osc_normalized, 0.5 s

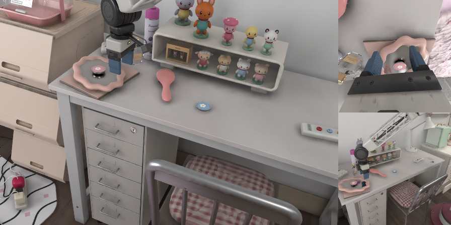R 1000 270 76, 0 0 -100, -64 77 0, 66. Camera 74 593 618, 70 -39 -60, -44 -90 8

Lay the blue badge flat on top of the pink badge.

[-0.543, -0.505, 0.001, 0.000, 0.000, 0.000, -0.41]
